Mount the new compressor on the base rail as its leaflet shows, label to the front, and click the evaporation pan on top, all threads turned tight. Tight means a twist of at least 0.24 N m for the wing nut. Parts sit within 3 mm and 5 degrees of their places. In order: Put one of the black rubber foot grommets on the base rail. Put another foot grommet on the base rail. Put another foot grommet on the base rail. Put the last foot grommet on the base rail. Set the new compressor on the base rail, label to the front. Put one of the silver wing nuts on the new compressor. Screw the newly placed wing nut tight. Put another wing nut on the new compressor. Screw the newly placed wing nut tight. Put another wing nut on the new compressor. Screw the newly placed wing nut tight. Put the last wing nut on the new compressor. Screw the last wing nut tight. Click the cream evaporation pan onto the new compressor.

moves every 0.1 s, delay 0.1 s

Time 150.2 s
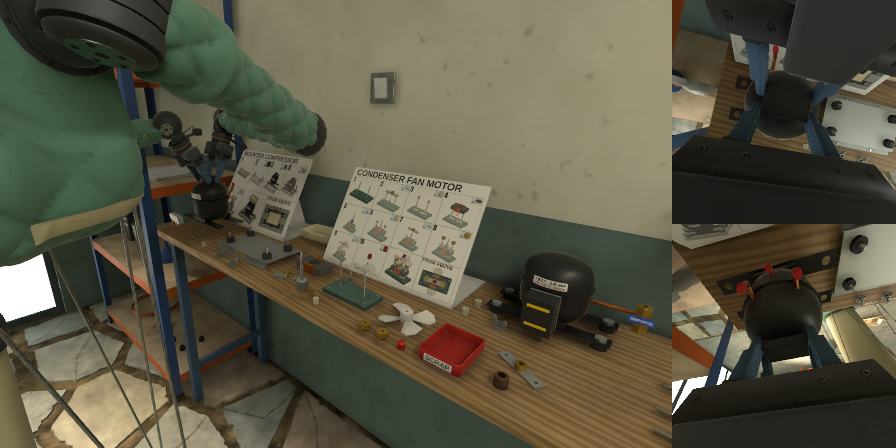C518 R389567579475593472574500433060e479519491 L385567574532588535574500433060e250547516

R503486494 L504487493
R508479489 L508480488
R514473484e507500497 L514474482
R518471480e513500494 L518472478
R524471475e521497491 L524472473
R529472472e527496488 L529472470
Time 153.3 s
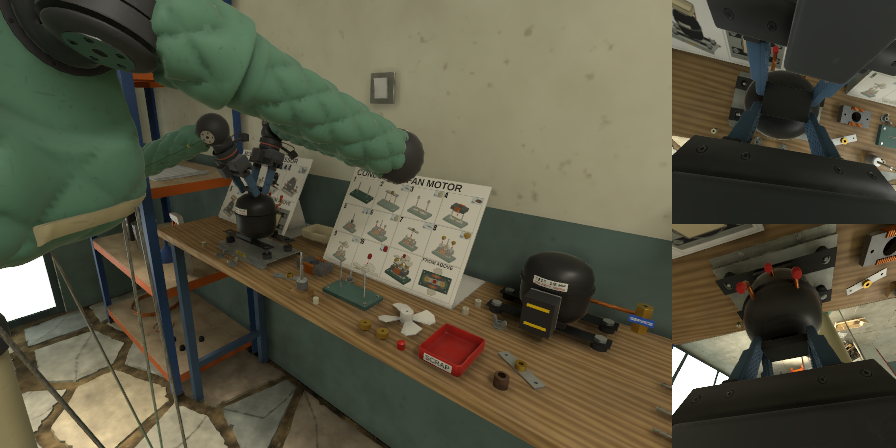C518 R439569533474592472573500431060e530528448 L435568528533588535573500432060e300560532

R500497499
hold
hold
hold
R501494499 L500495498
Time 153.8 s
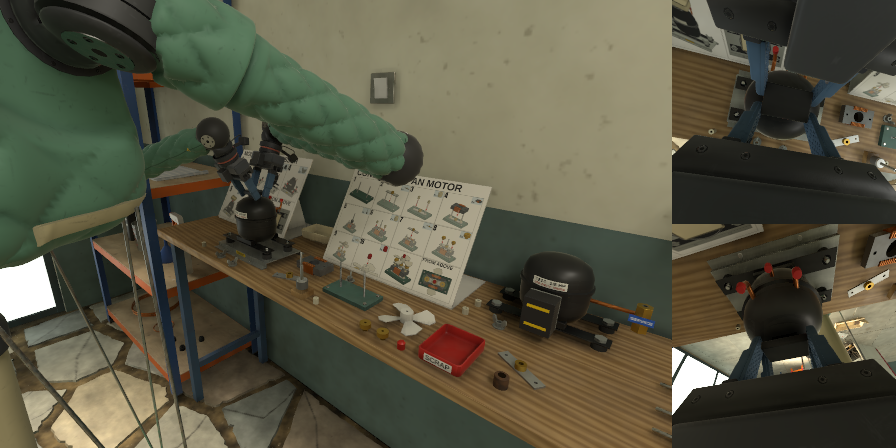C518 R439570533474592472573500431060e530528448 L435570528533588535573500432060e300561531

R501497499 L501497498
R501498499 L500498498
R500497499 L500497497
R500497499 L500497497
R500497499 L500498497
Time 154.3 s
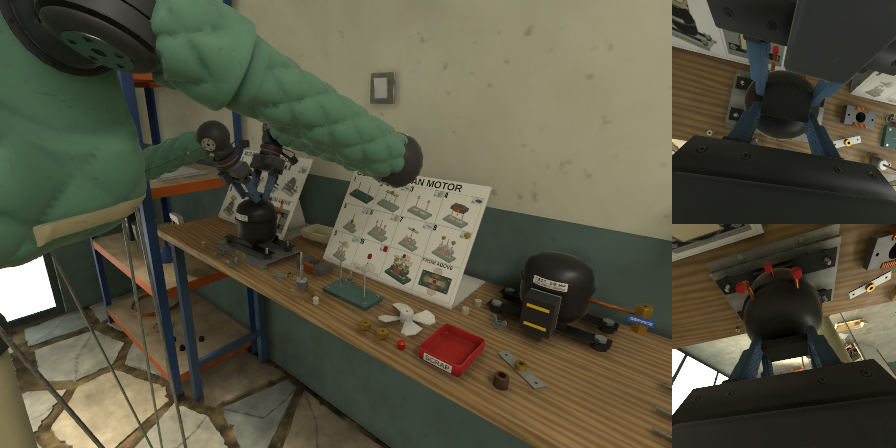C518 R440572533474592472573500431060e530529447 L435572528533588535573500432060e299561531

R500498499
hold
hold
R501495498 L500495497
R500498497500500500516 L501498497499501500516
L501497497
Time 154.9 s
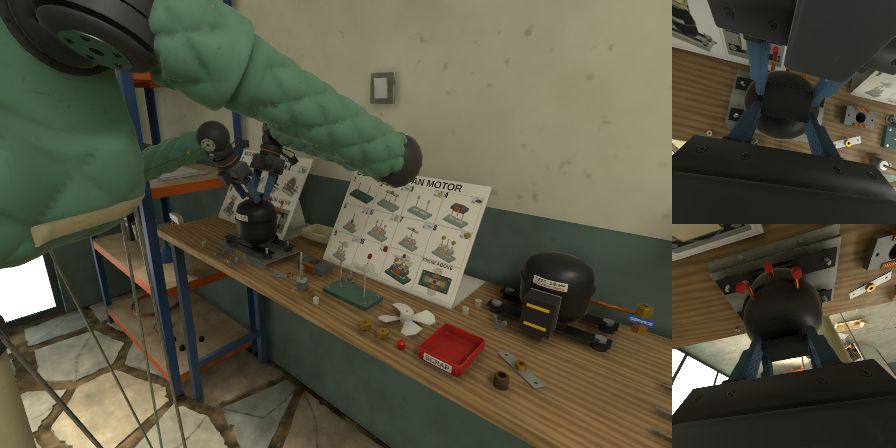C518 R440572533474592472573500431060e530529447 L435572528533588535573500432060e299561531

L501497497500501500500
hold
R502499499 L500500498
R502495500 L498496498
R503489502 L496490496
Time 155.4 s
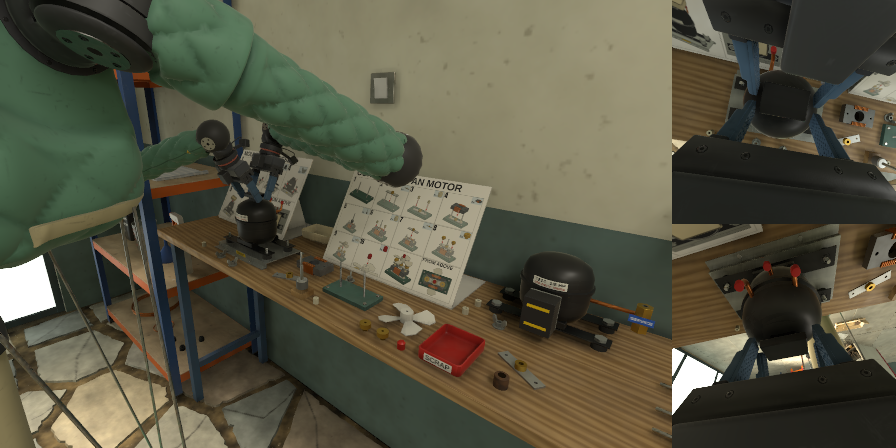C518 R440572533474592472573500431076e530529448 L435572528533588535572500431076e299561531

R504482503 L494483492
R506476505 L493478490
R508471506 L491473488e503487512
R509469507 L490472488e501476520
R509472506e502483509 L494482492e501480516
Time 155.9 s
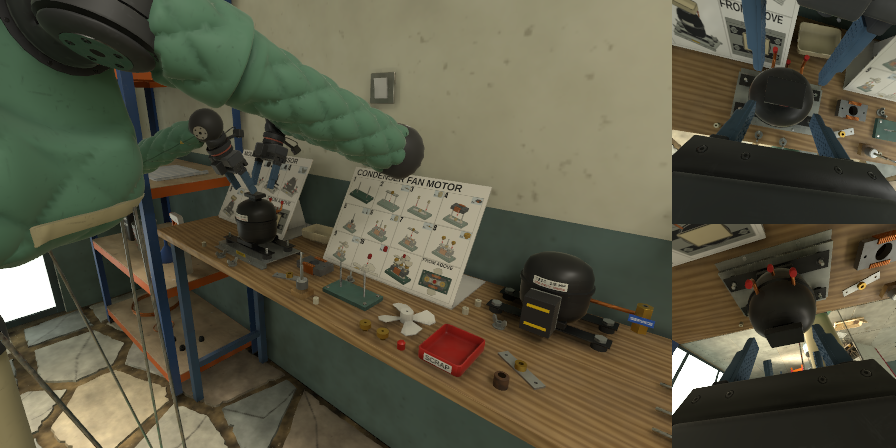C518 R443561536474592472573500431076e531523450 L431561524534587535572500431076e299555536

R511476503500500499500e507475506 L498493496e501491507
R521477498502498498500e515467499
R531480492505495496500e519472489
R540485485508493493500
R544490479511491491500
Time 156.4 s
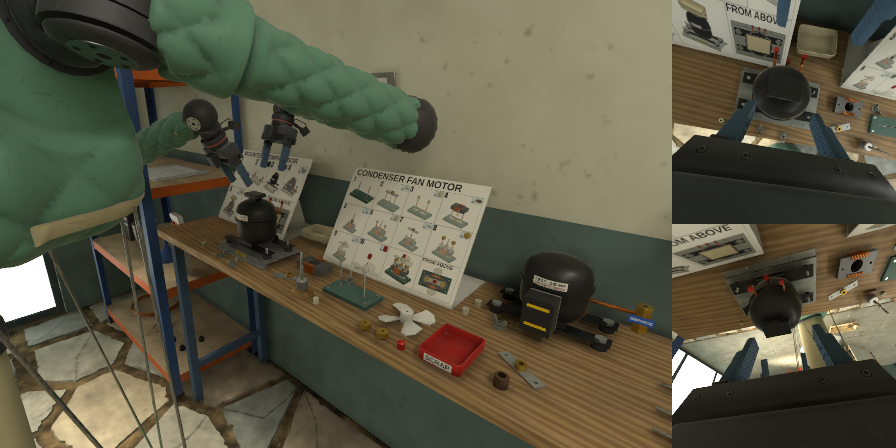C518 R454549536480595476576500435076e541508445 L430558523533588535572500431076e299553538

R542495477512490491500
R539499476512489491500
R535500478513489492500
R535499478513489492500
R534498479513489493500
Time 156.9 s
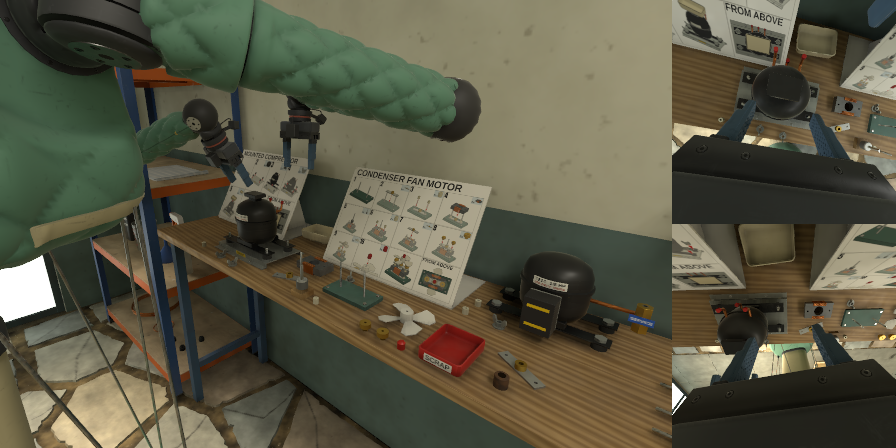C518 R476548524498600497587500451076e554502423 L430558522533588535572500431076e299553538

R534498480514490494500
R534498480514490494500
R534498480514490494500e513502448
R535498481515489495500
R535497481514489496500
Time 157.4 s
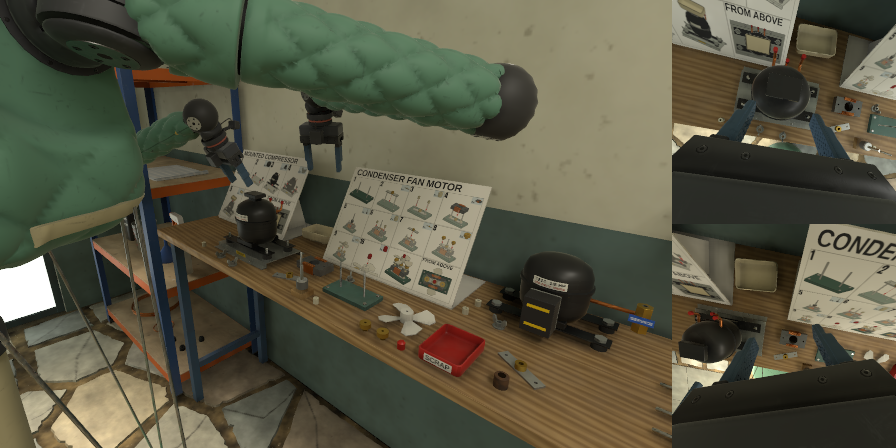C518 R496548513508597524595500470076e563501392 L430558522533588535572500431076e299553538

R536496480514491497500
R535497480513492497500
R526497485509493498500
R518497490506495499500
R507498495
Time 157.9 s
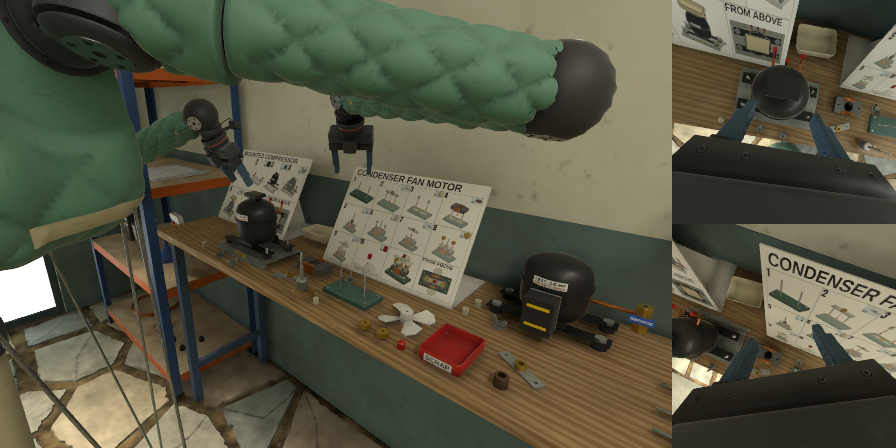C518 R514547504507588546599500485076e565496364 L430558522533588535572500431076e299553538

R501499498501500500500
R498499500
hold
L499498499
hold
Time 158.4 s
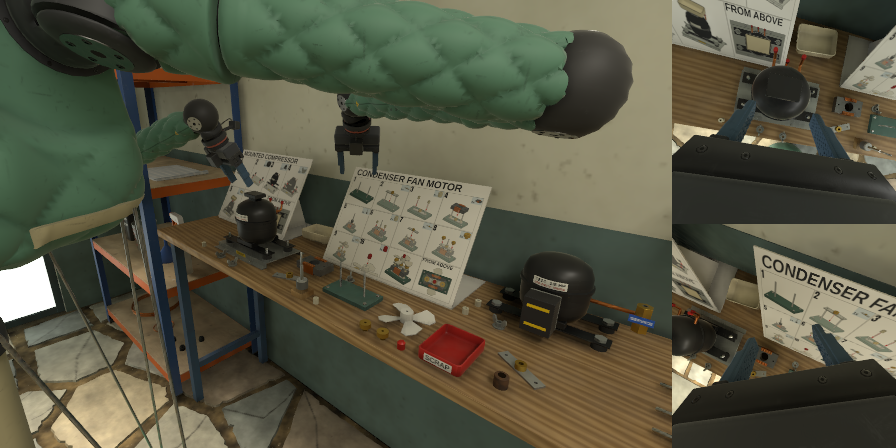C518 R515547503507588548599500486076e565496363 L430558522533588535572500431076e299553538

R498498500 L498499500
R497499501 L497499501
hold
hold
hold
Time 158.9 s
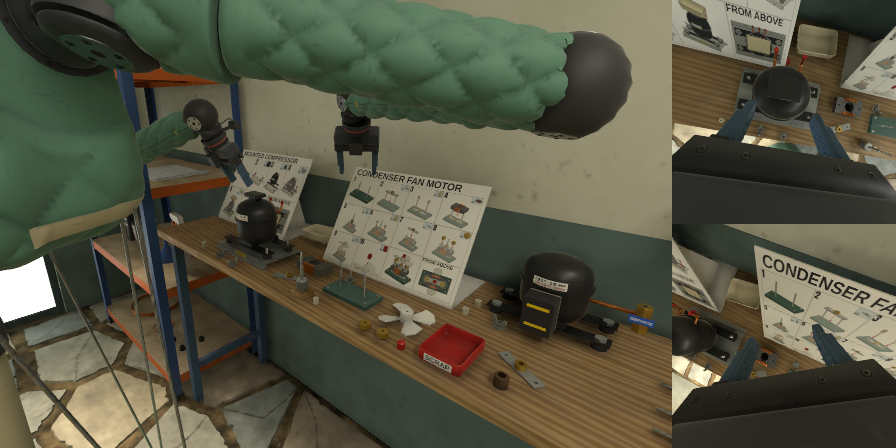C518 R515547503507588548599500486076e565496363 L430558523533588535572500431076e298552538

hold
Le501495504
Le500484511
Le499476516
Le499473517
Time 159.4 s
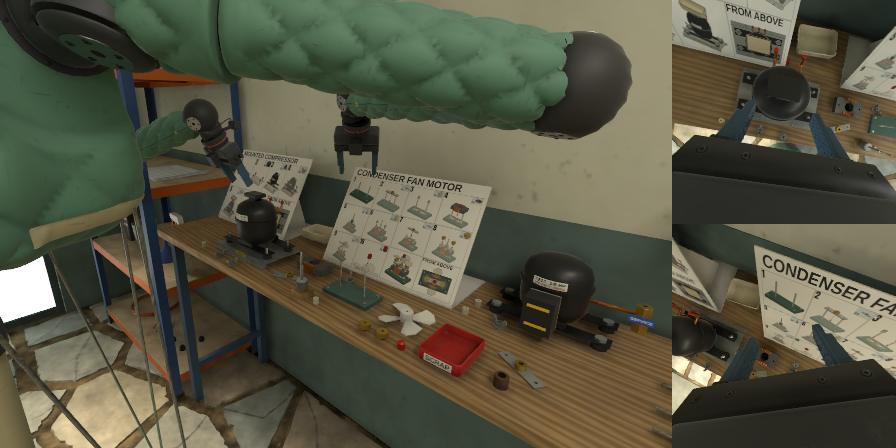C518 R515547503507588548599500486076e565496363 L430558523533588535572500431076e298547542

Le499472517
Le500473516
Le502473515
Le501473515
Le502473514
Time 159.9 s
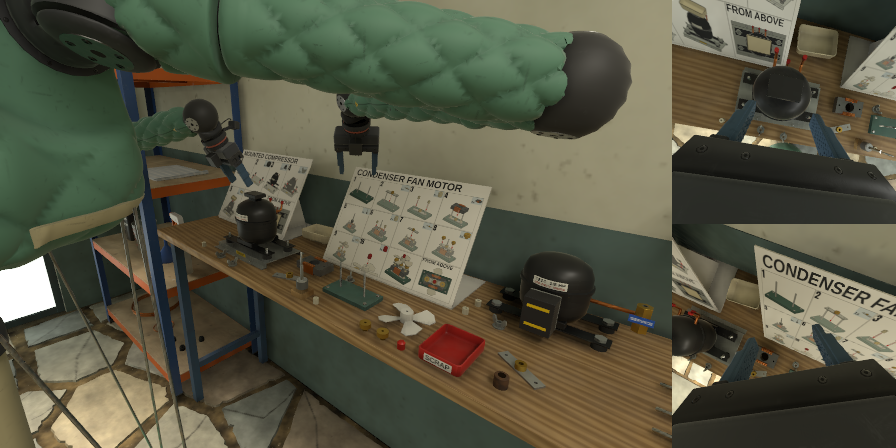C518 R515547503507588548599500486076e565496363 L430558523533588535572500431076e297531551

Le502473513
Le503473512
Le503476510
hold
hold
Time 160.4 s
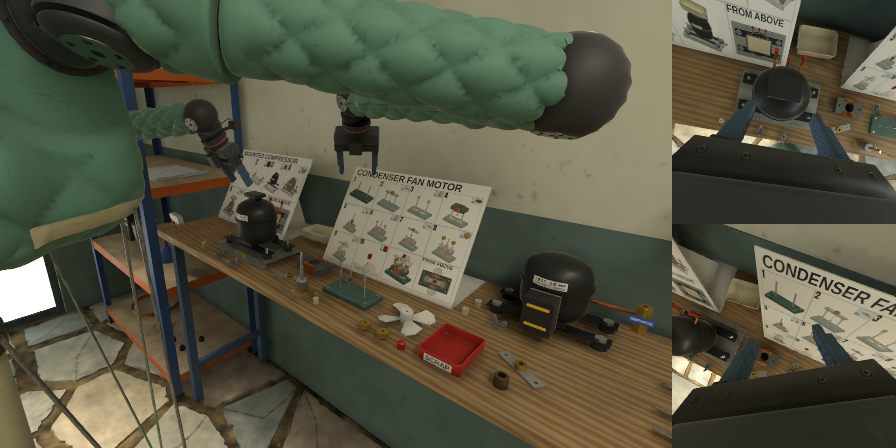C518 R515547503507588548599500486076e565496363 L430558523533588535572500431076e298519556

hold
L496491497
L494485493
L496488492
L500497491500500500493
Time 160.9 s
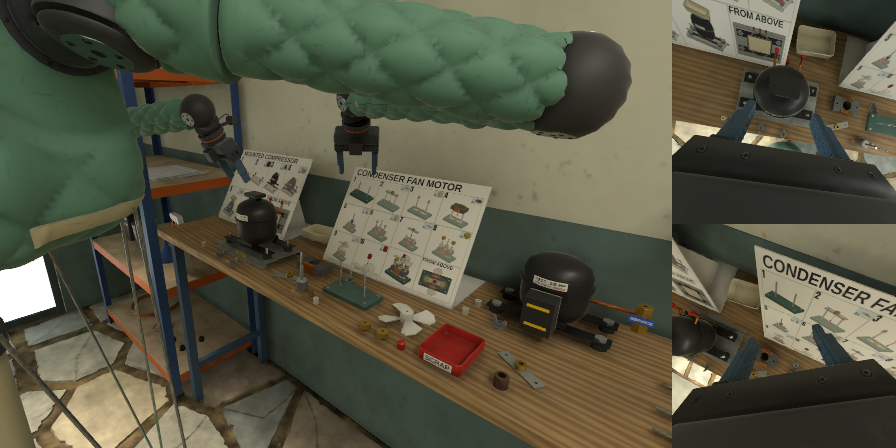C518 R515547503507588548599500486076e565496363 L429554521533588535572500431076e298518556

L503507489499499501500
L504515487499499501486
L501518485499499501500
L496520482498499502486
L491529482498498502500e502516493
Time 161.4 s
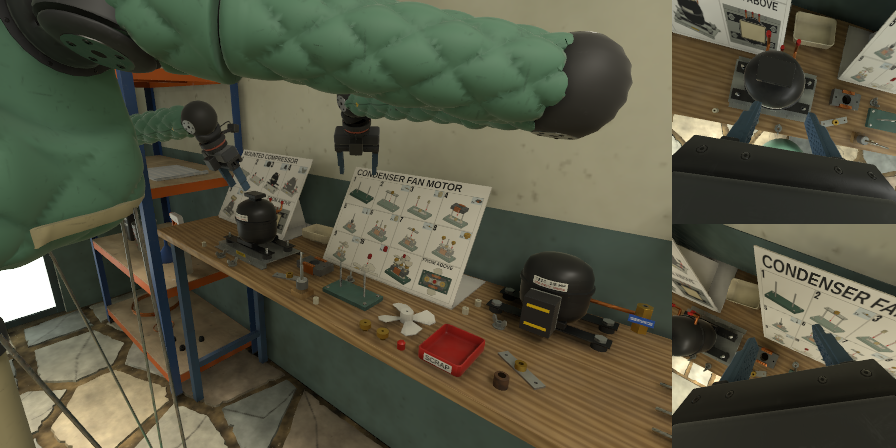C518 R515547503507588548599500486076e565496363 L430563513530589533574500432048e303525555

L489539483497498502490e498519490
L489543483497498503500e496523489
L489545483497498503500e496523488
L490541485497498502500e495519489
L490538486e495517490
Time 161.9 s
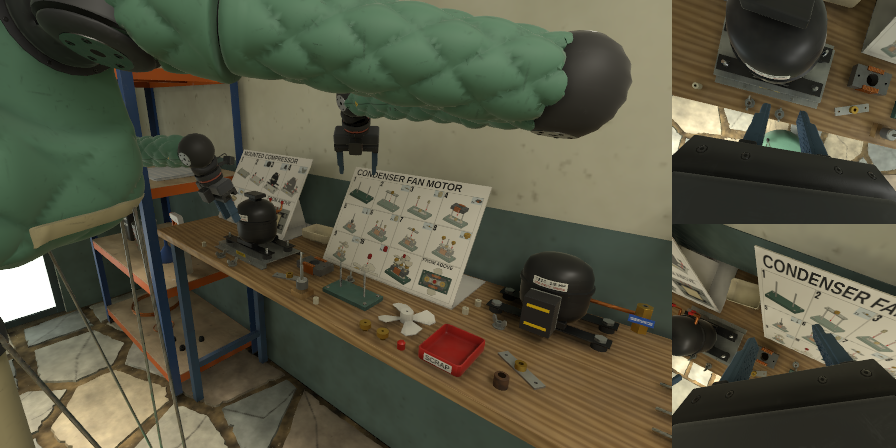C518 R515547503507588548599500486076e565496363 L425586504525592529576500435038e301536549

L492528489499500501500e496514492
L495518493e498509494
L497508497e500504497
Le501501500
hold
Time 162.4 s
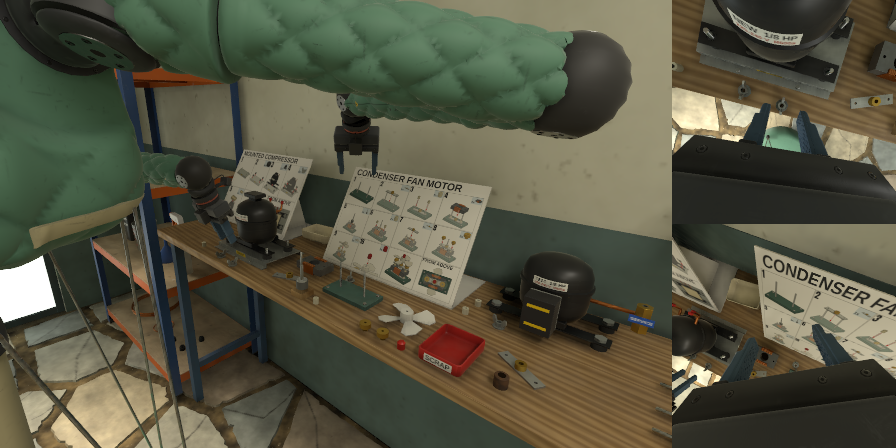C518 R515547503507588548599500486076e565496363 L422595501524593529576500435038e299541546

hold
L500506500
L501514501
L501518502
L501518502
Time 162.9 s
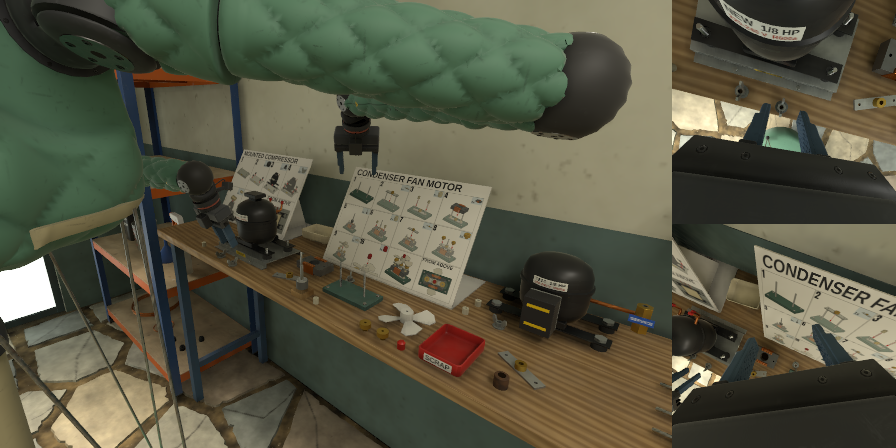C518 R515547503507588548599500486076e565496363 L423600502524593529576500435038e299543545

L500518501e501504497
L500516501e502503498
L500515501e501504498
L500514501e501505497
L499513500e501504497
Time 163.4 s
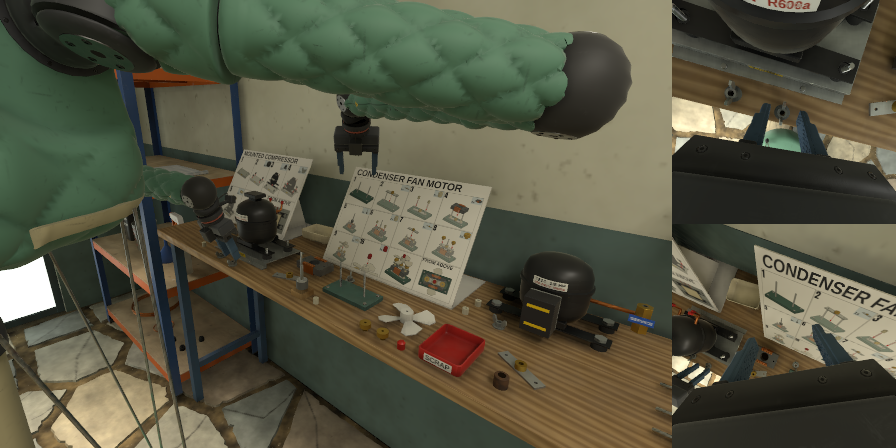C518 R515547503507588548599500486076e565496363 L424610503524593529576500435038e299546543

L499511499e501503498
L499506500
hold
hold
L498499499500500500462
hold
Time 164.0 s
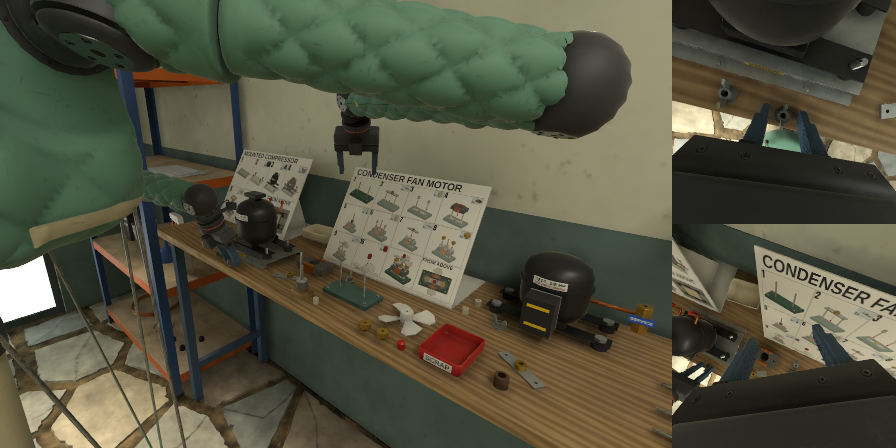C518 R515547503507588548599500486076e565496363 L424613503524593529576500435038e299547542

hold
L499498500
hold
hold
L499495500
L499488499
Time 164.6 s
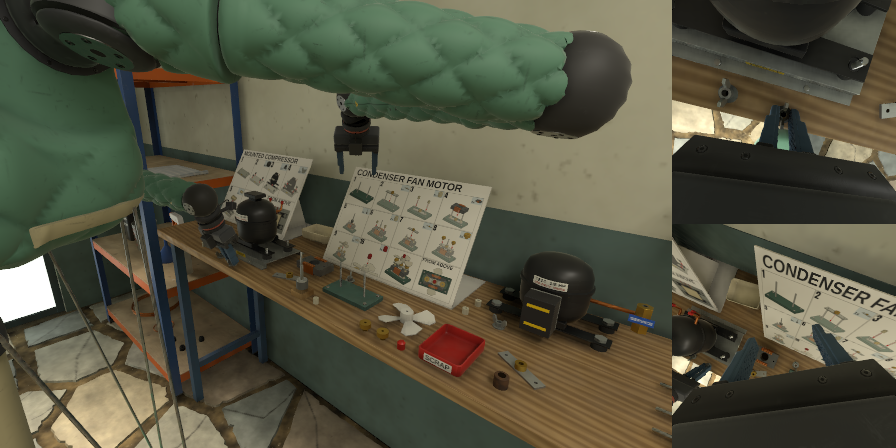C518 R515547503507588548599500486076e565496363 L424613503524593529576500435014e299546542

L498481499
L498477498
L497473497
L496472496e503490508
L496474496e504490508
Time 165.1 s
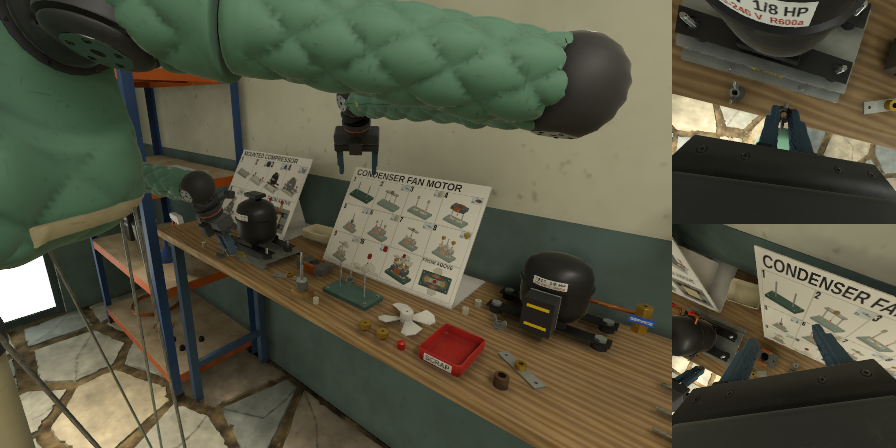C518 R515547503507588548599500486076e565496363 L423602502524593529576500435014e299543545

L497480497e503493505
L498488498e502496503
L499494499
hold
hold
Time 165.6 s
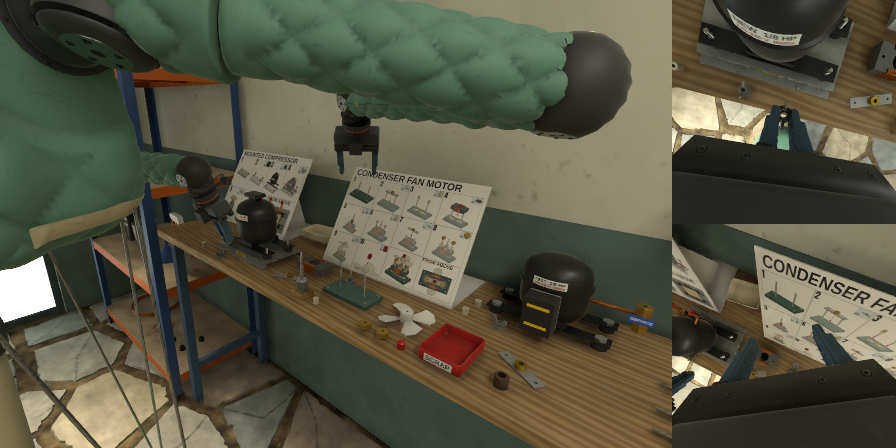C518 R515547503507588548599500486076e565496363 L423595501524593529576500435014e300541546

hold
hold
hold
L498500500
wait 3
L495493505500501499500
L490487512500503499500
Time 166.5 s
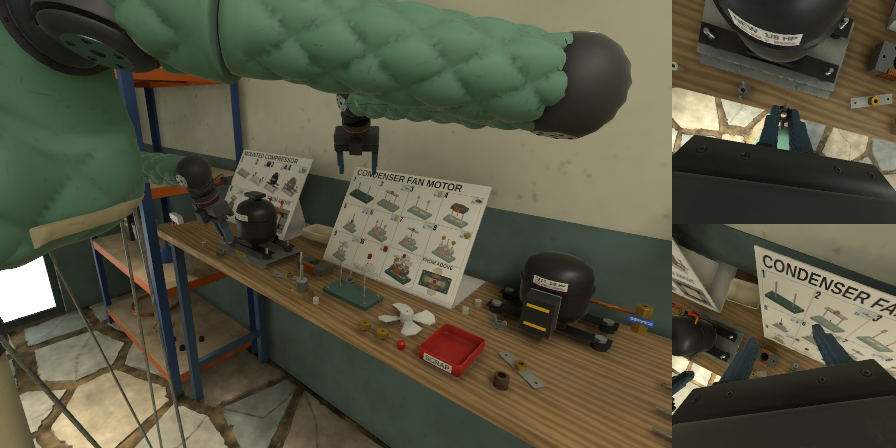C518 R515547503507588548599500486076e565496363 L422594502524593528576500435014e298540546

R498498500 L484483521500506500500
L480482528500509500500
L479483535500511500500e462462506
L481488540500513500500e463462504
L484498542500514500500e466469500
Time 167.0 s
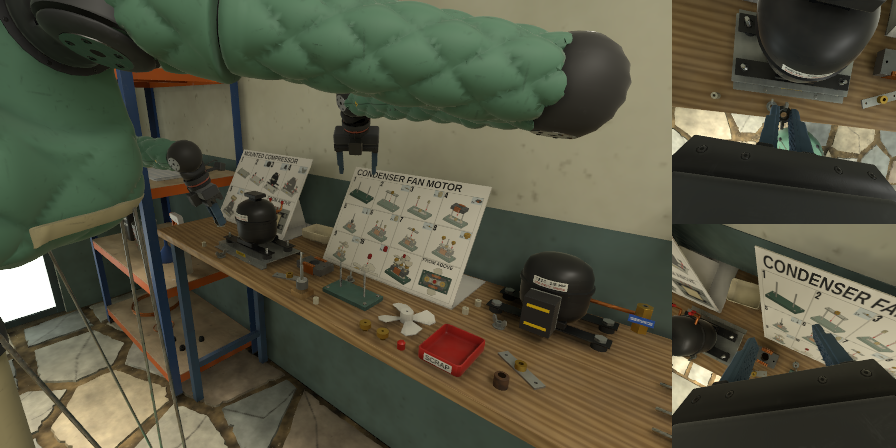C518 R515547503507588548599500486076e565496363 L413586519529593524563500422014e279523549

L487508541500513500500e472476498
L490516536500511500500
L493521530500510500500
L496519521500507499500
L497513513500504499500
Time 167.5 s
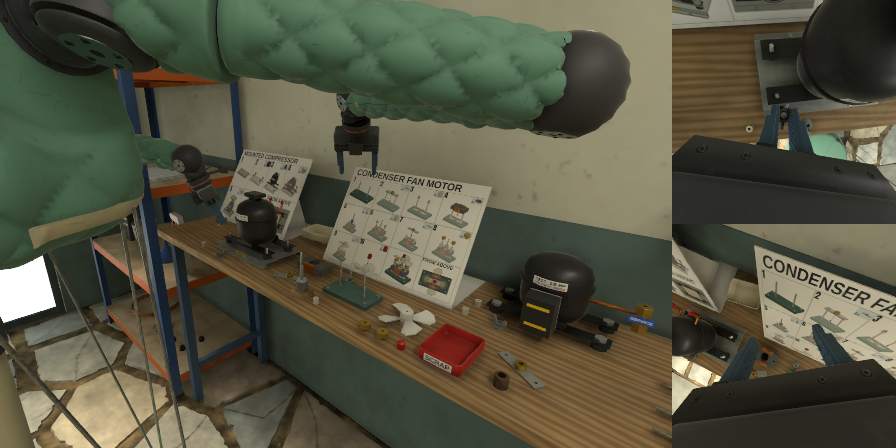C518 R515547503507588548599500486076e565496363 L408595537533593517546500411014e269515547

L498506506
L499501501
hold
hold
hold
L506501502
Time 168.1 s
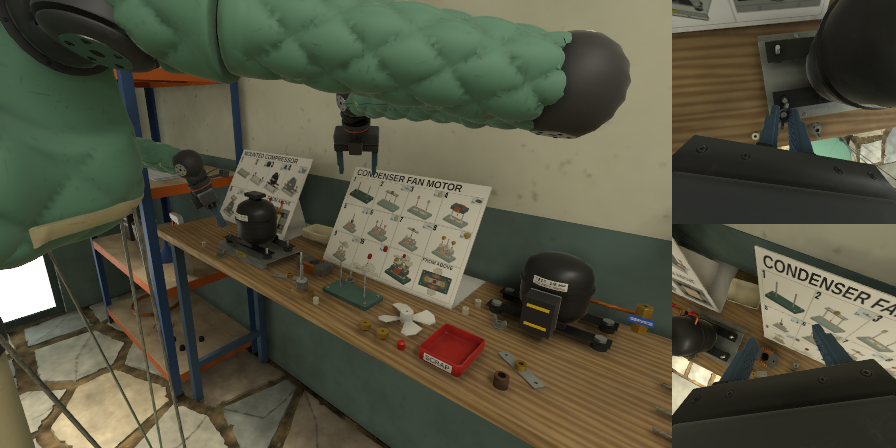C518 R515547503507588548599500486076e565496363 L408597539534593517545500411014e268516547

L511505505
L510508505
L506508503
L503508501
L500508499
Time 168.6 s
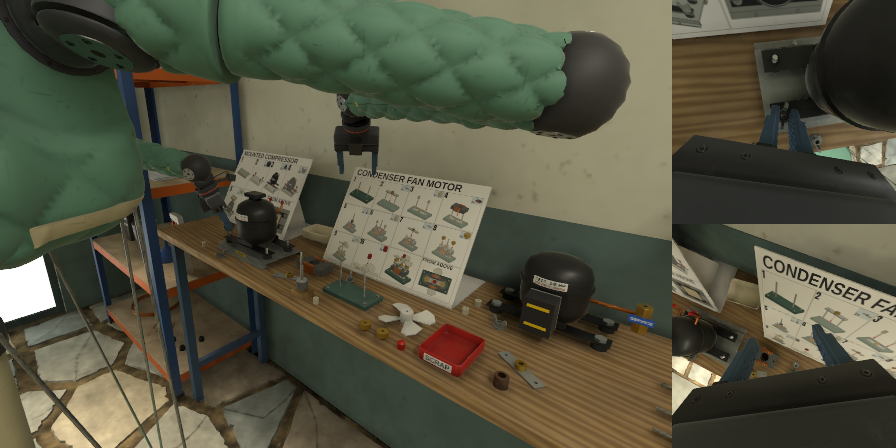C518 R515547503507588548599500486076e565496363 L413601541534593517545500411014e273519548

L498508499
L498508499e506501502
Le506500502
hold
hold
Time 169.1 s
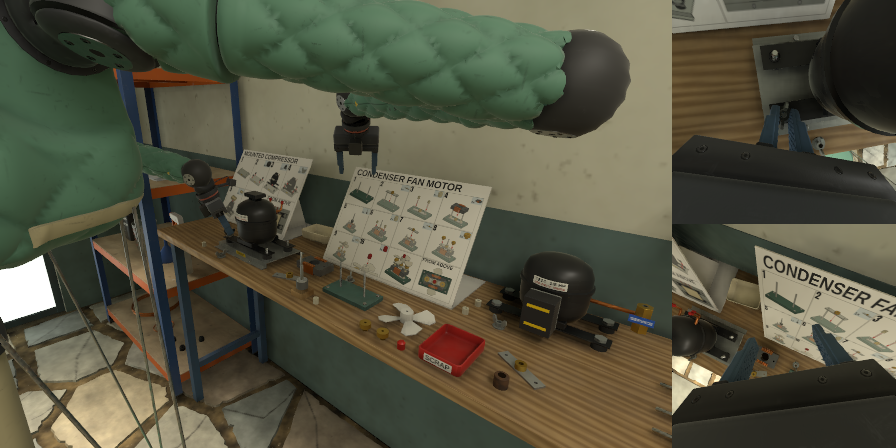C518 R515547503507588548599500486076e565496363 L413604541534593517545500411014e273519548

hold
L500500499500508500500
L500500499500515500500
L500500499500517500500
L500500499500517500500
L500499499501517500500
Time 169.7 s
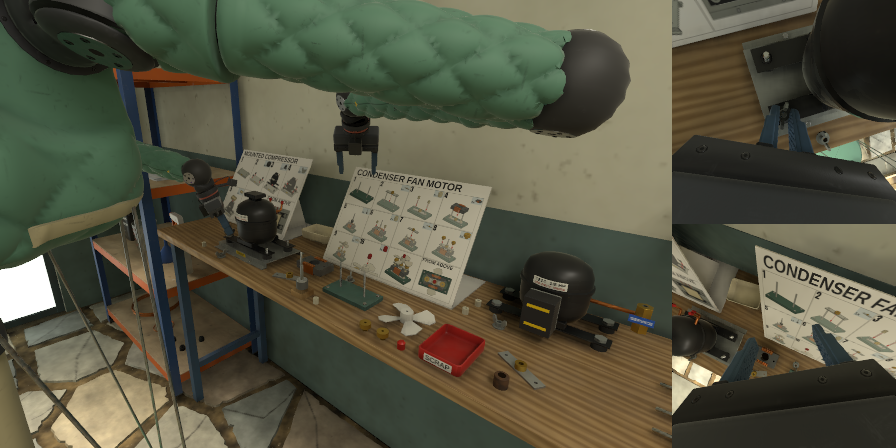C518 R515547503507588548599500486076e565496363 L413604541536593509525500403014e273516549

L500499499501518500500
L500499499500517500500e506489507
L500499499500516500520
L500499499501510500500
hold
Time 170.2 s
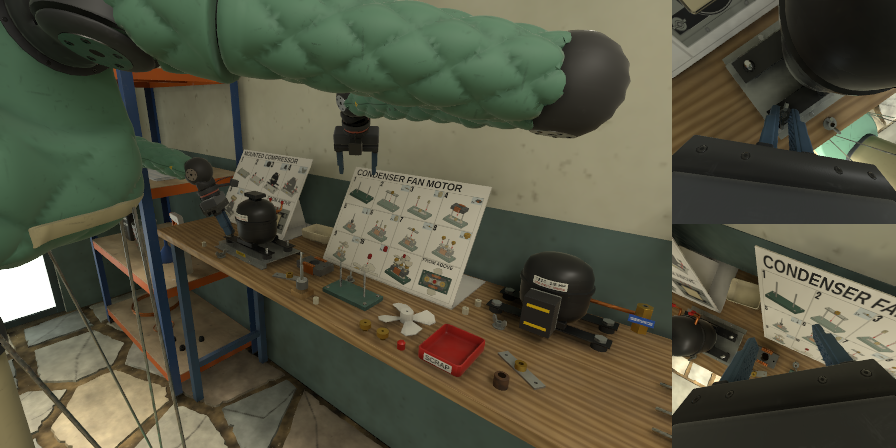C518 R515547503507588548599500486076e565496363 L413604540537593498495500400017e273511551

hold
hold
L499497501500501500500
L500496503500502500500
L500497503
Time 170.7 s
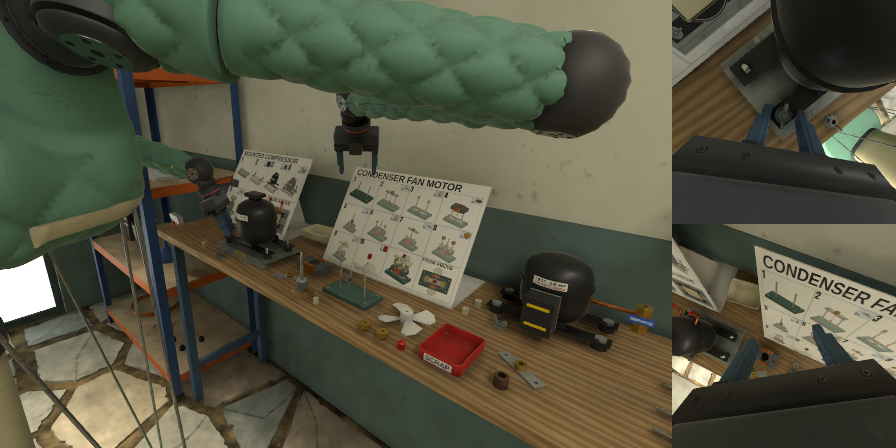C518 R515547503507588548599500486076e565496363 L413603541537593498493500400034e274510551

hold
hold
L494498500
L488498501
L485499504500499500500
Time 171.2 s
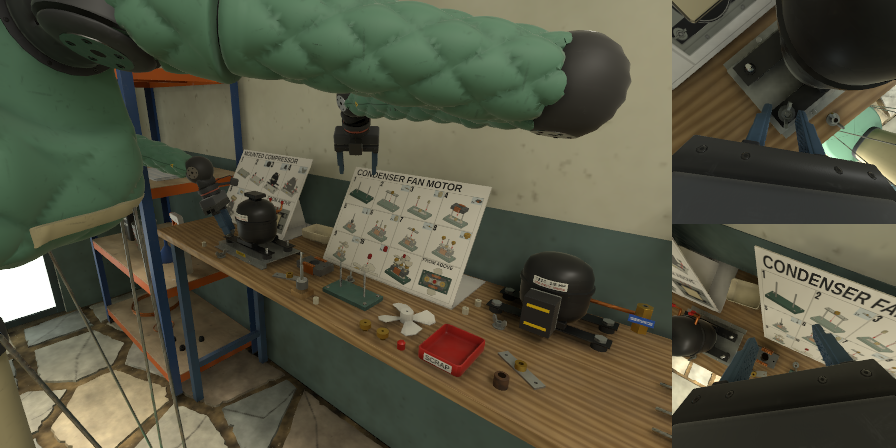C518 R515547503507588548599500486076e565496363 L411603542537593497492500400034e271509550

L486500508
L492499513500499500500
L499499516
L506499515500499500500e511498506
L511499511
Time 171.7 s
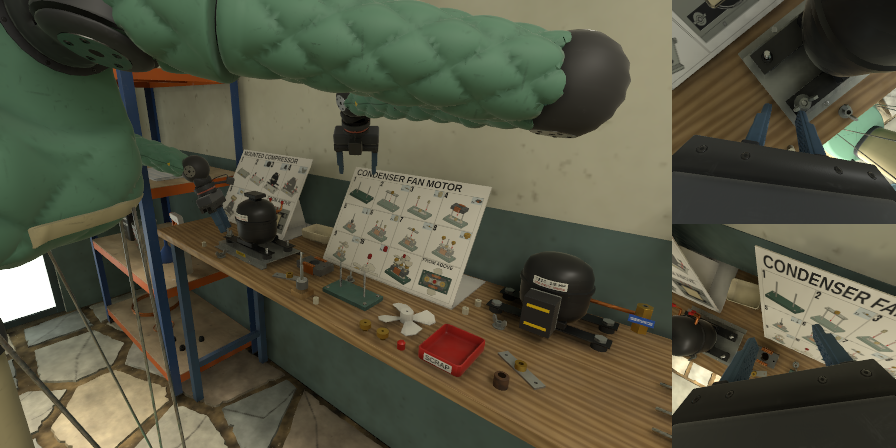C518 R515547503507588548599500486076e565496363 L408603549537593498494500400034e270508550

L514499506500499499500
L515498500500498499500
L516498497
L516498494
L512499489500499500500
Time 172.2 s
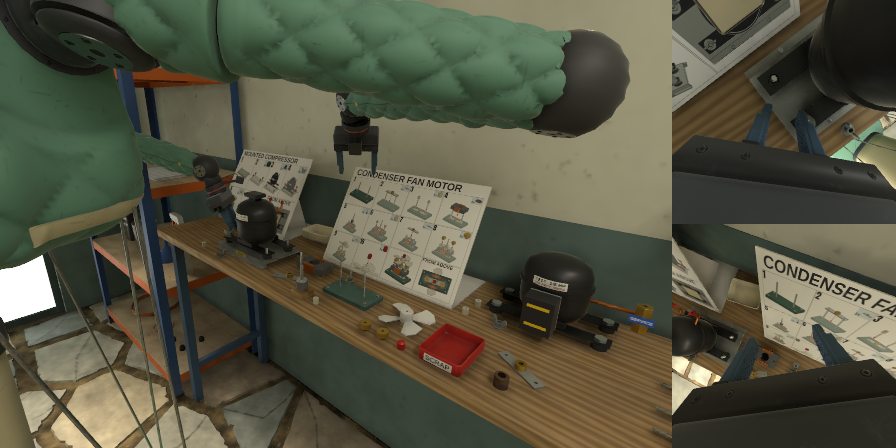C518 R515547503507588548599500486076e565496363 L417603549538593498496500400034e277510552

L506499485
L499499483500499500500
L494499483
L489499487500499500500e496499499
L485499493
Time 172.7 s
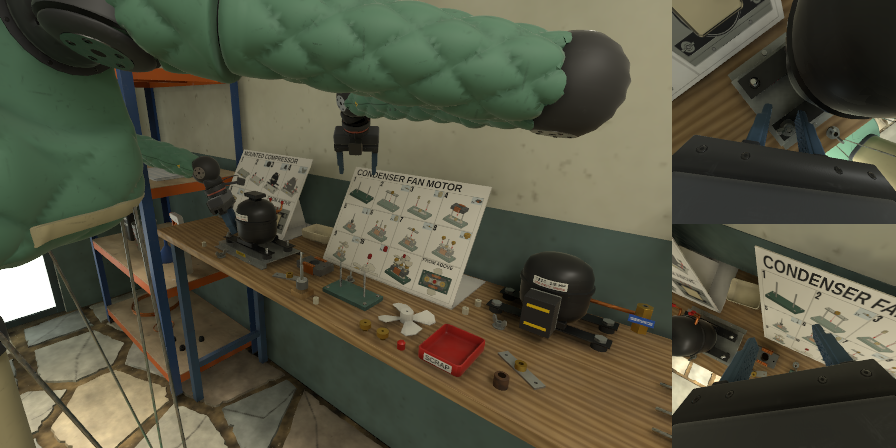C518 R515547503507588548599500486076e565496363 L416603542537593499498500400034e276511552

L483500497500499500500
L481500499
L482499504500499500500
L485499509
L491499514500499500500
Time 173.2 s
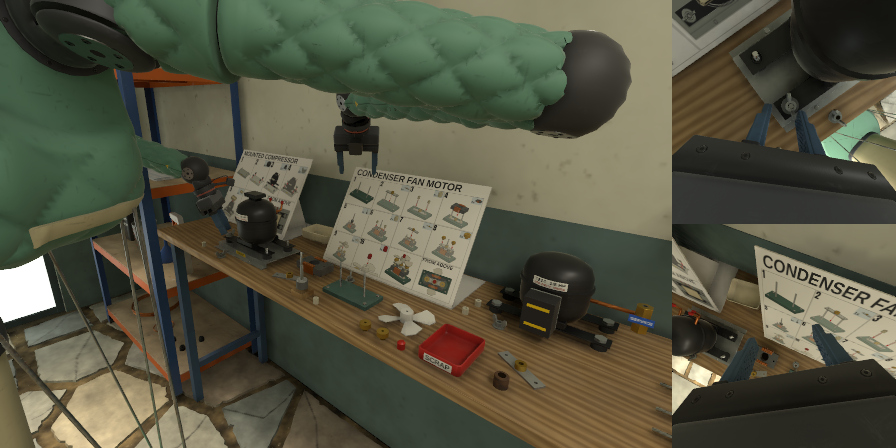C518 R515547503507588548599500486076e565496363 L408604543538593500499500400034e268509549

L498499517
L505499515500499500500
L511499512
L514498506501499500500
L515498501e519503508
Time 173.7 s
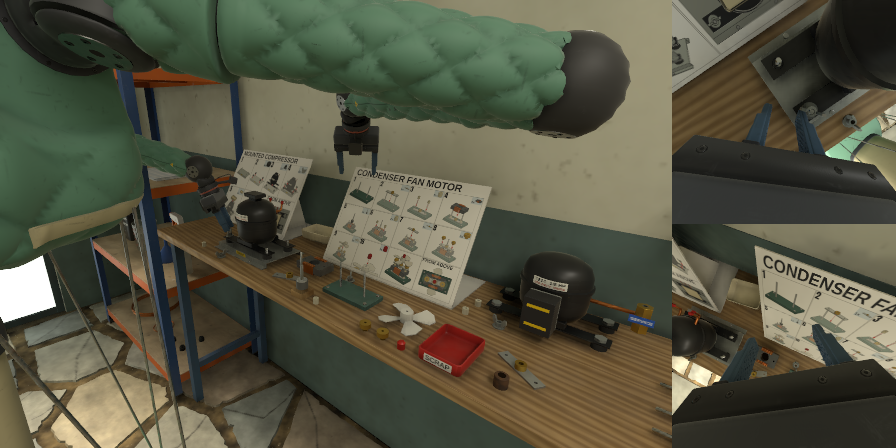C518 R515547503507588548599500486076e565496363 L411604550537593500501500400034e271510550

L517498497500498499500e521503508
L517499494e519506506
L511499489500499500500
L506499485
L500499483500499500500
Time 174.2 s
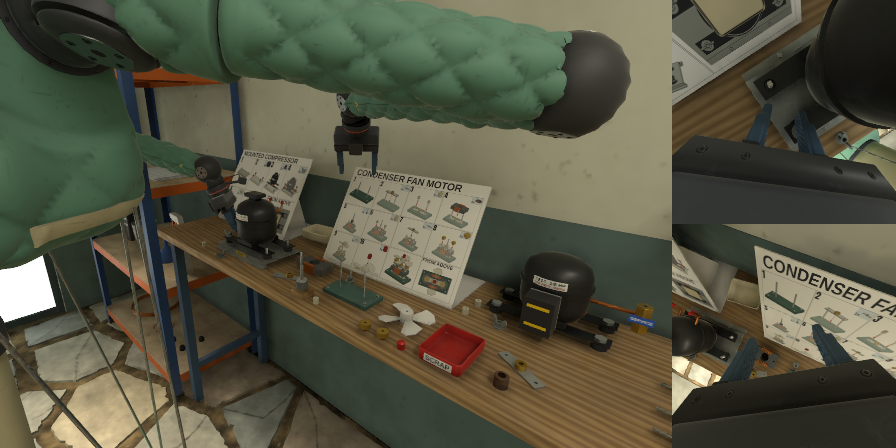C518 R515547503507588548599500486076e565496363 L418604547537593501503500400033e278511552

L494499483500499499500
L488499487500499499500
L485499492500499500500
L482500496
L482500499500499500500
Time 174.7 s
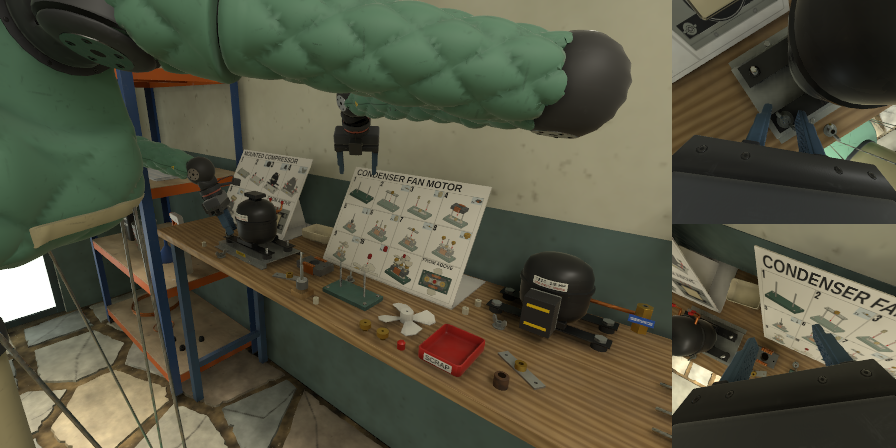C518 R515547503507588548599500486076e565496363 L413604542538593502505500400034e272512550

L483500503
L485499509500499500500
L491499514
L497499517500499500500e504494504
L505499516
